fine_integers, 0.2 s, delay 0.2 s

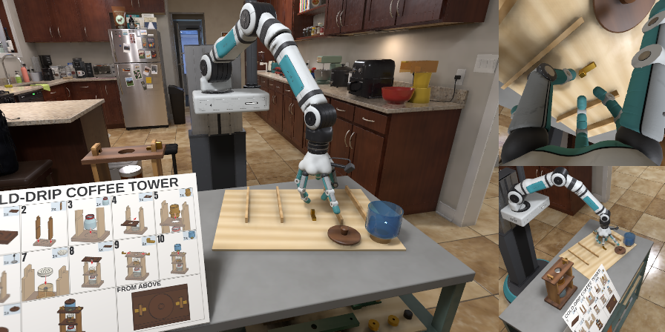R 642 227 78, 0 0 -100, -21 -98 0, 41, tips 0 -29 147, 112 -37 129, 17 23 146, -17 23 146, -113 -36 129. Base. Camera 1380 -133 502, -91 19 -37, 21 98 -2
64201,22697,7770,-31210,3281,28,4134,0,-2876,14655,11245,-3685,12949,1667,2301,14619,-1701,2329,14632,-11265,-3632,12946,0,0,0

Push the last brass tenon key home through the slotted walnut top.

64256,22626,6411,-31206,3349,28,3555,0,-2476,14655,11260,-3698,12948,1517,2051,14619,-1451,2079,14632,-11264,-3626,12953,0,2,1
